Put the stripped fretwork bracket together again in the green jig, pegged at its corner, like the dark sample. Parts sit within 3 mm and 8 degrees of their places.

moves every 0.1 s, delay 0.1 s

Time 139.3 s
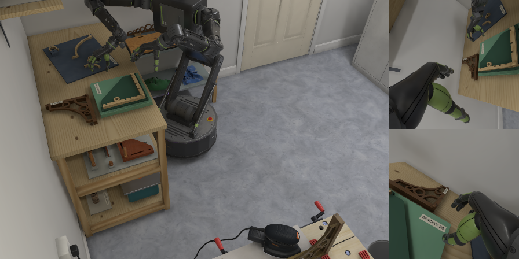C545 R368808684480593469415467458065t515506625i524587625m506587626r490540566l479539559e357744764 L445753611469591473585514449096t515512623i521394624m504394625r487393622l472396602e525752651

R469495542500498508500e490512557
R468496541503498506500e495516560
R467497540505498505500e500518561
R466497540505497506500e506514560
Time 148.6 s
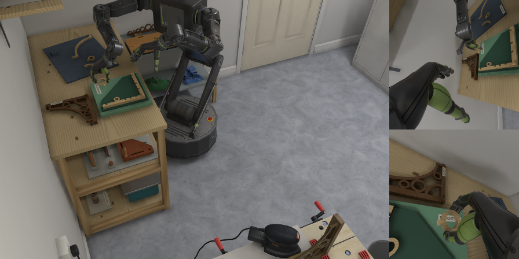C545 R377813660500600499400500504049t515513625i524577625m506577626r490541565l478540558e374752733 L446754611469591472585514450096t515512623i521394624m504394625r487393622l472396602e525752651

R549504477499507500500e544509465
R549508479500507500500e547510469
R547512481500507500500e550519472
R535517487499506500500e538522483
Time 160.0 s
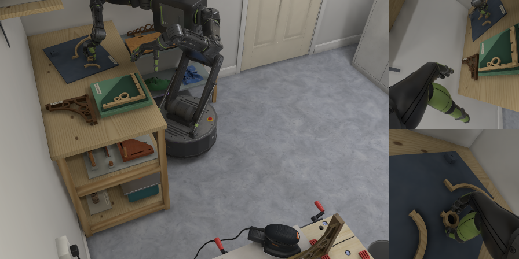C545 R339836751500600500419500558034t515523624i524572625m506572625r490540562l479539556e355760807 L445753611469591472585514449096t515512623i521394624m504394625r487393622l472396602e525752651

Rt500506499i500496499m500497499r500500497l500500498
R501497500t500503500i500498500m500498500l500500498
R501491500t500502500r499501499
R501484500m500499500l500501500
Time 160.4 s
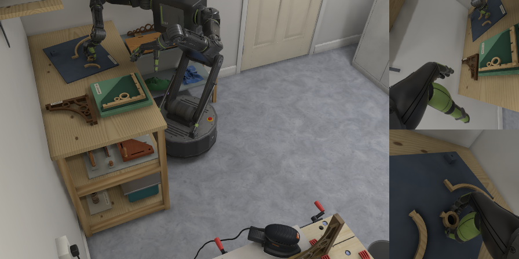C545 R339835751500600500419500558036t515521625i524572625m506572625r490540559l479540554e355760807 L445753611469591472585514449096t515512623i521394624m504394625r487393622l472396602e525752651

R501473496500498500500i500499500r500501502l500500502
R501466489500495500500t500502500r500500503e499490498
R501466475500490500500r500500503l500499503
R502470463500485500500m500499500
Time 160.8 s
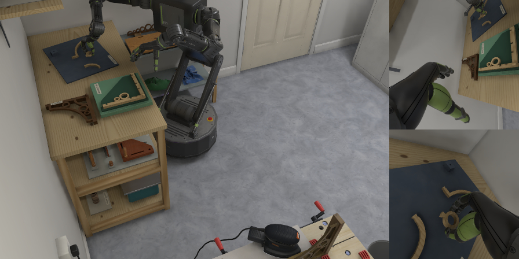C545 R339823747499600499416500554037t515520625i524572626m506572625r490541561l479540555e355758808 L445753611469591472585514449096t515512623i521394624m504394625r487393622l472396602e525752651

R503478459500482500500r500500502
R504484460500481500500l501500501
R505488461500481501500t501501500e497493475 Le498500500
R506492463500482501500r500500501e498493475
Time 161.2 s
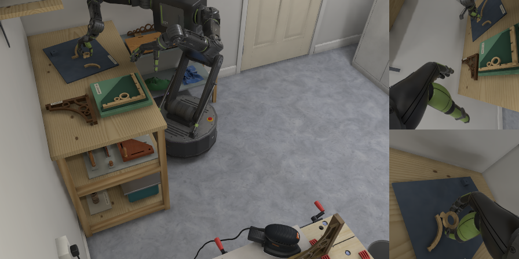C545 R340815730500600500405500530037t515520625i524572626m506572626r490541564l479539557e353755798 L445754611469591472585514449096t515512623i521394624m504394625r487393622l472396602e525752651

R507494464500482500500l500500501
R507496466499482500500t500502499
R509497467499481500500r500500501
R510497468499481500500
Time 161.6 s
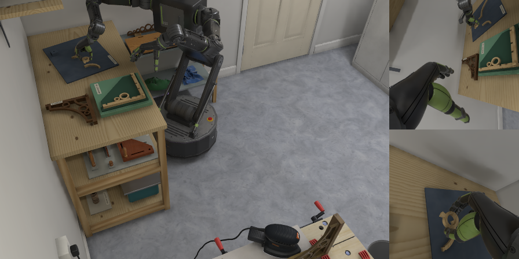C545 R342813714500600500400500503037t515520625i524572626m506572626r490541564l479539558e352753789 L445753611469591472585514450096t515512623i521394624m504394625r487393622l472396602e525752651

R511496470500482500500
R512497472500482500500t500503500
R513497473499482500500t500504499r500500499l500500499
R513497474499482500500i499498499m500498499r500500498e501495489
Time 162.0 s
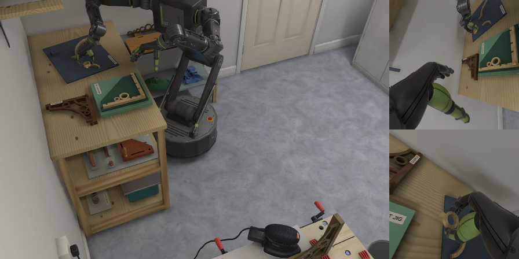C545 R347812701500600500403500475037t515520624i524572626m506572626r490541565l479539558e352753782 L445753611469591472585514449096t515512623i521394624m504394625r487393622l472396602e525752651

R515497476499481500500l500500498
R516498477499481500500t500504500r500500498
R517499479500482500500t500508499i500496499m500496499l501501498
R517499480500482500500t501513498i500494499m500495498r500500497l501501498
